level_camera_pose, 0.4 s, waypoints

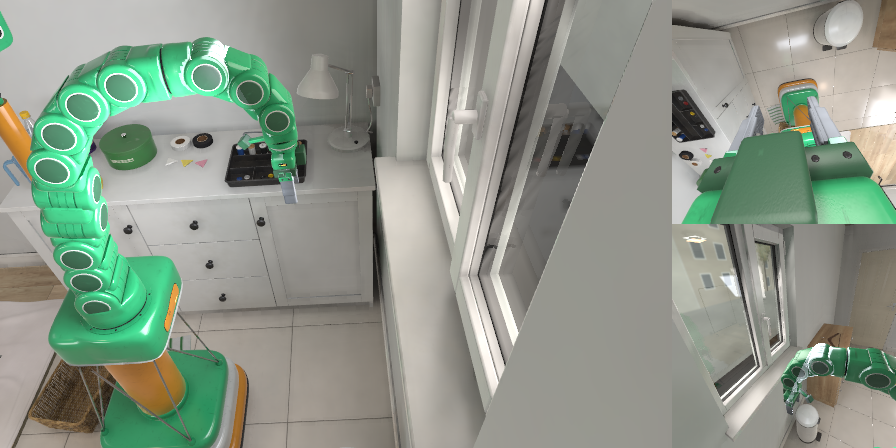R -151 725 848, 2 100 -1, 2 -1 -100, 64. Camera 1906, -4 71 70, 100 6 0
R462681462502600499502499400064

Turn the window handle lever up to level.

R483654441528596496495498400056
